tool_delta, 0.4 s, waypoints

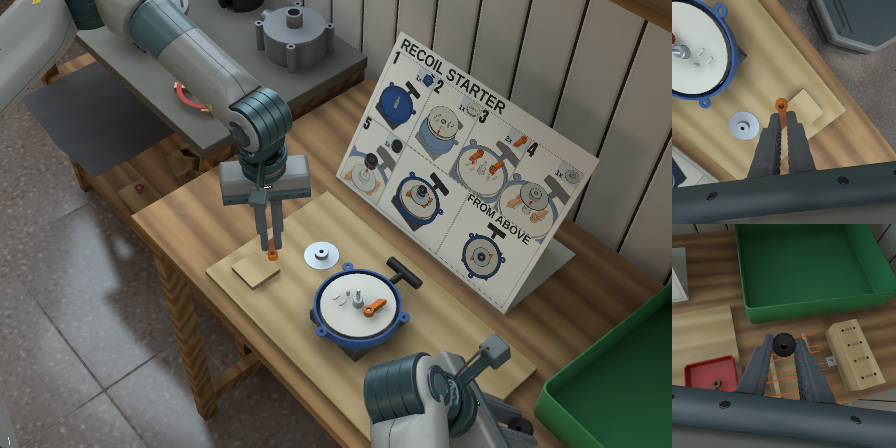R 227 905 431, 60 77 22, 34 0 -94, 29. L -101 976 790, 0 100 1, -99 0 -14, 9. Base. Camera 1089, 0 76 65, 100 0 0

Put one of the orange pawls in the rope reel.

R500500500500500500492 L541461479501500400491 B500500500
